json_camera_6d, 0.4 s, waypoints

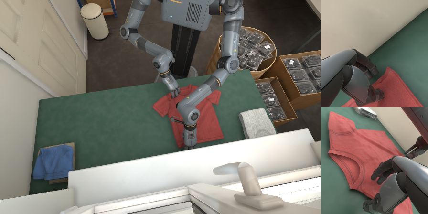R 78 -106 1059, 0 40 92, 60 73 -32, 48, tips 17 14 124, 26 79 124, 6 79 124, -15 79 121. L 144 203 940, -1 38 93, -16 -91 37, 36, tips 16 -21 124, 26 -73 125, 6 -75 125, -15 -75 121. Base. Camera 974, 1 -38 -93
{"right": {"position": [0.078, -0.106, 1.059], "rotation": [0.800, -0.552, 0.235, 0.600, 0.734, -0.319], "gripper": 0.048, "thumb": [0.017, 0.014, 0.124], "index": [0.026, 0.079, 0.124], "middle": [0.006, 0.079, 0.124], "ring": [-0.015, 0.079, 0.121]}, "left": {"position": [0.144, 0.203, 0.940], "rotation": [-0.988, 0.141, -0.067, -0.156, -0.915, 0.372], "gripper": 0.036, "thumb": [0.016, -0.021, 0.124], "index": [0.026, -0.073, 0.125], "middle": [0.006, -0.075, 0.125], "ring": [-0.015, -0.075, 0.121]}, "base": [0.000, 0.000, 0.000]}

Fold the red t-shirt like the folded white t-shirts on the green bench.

{"right": {"position": [0.077, -0.106, 1.059], "rotation": [0.800, -0.552, 0.234, 0.600, 0.733, -0.321], "gripper": 0.048, "thumb": [0.017, 0.014, 0.124], "index": [0.027, 0.079, 0.124], "middle": [0.006, 0.079, 0.124], "ring": [-0.016, 0.079, 0.121]}, "left": {"position": [0.144, 0.202, 0.938], "rotation": [-0.988, 0.141, -0.067, -0.156, -0.915, 0.372], "gripper": 0.050, "thumb": [0.017, -0.014, 0.124], "index": [0.026, -0.080, 0.124], "middle": [0.006, -0.080, 0.125], "ring": [-0.016, -0.080, 0.121]}, "base": [0.000, 0.000, 0.001]}
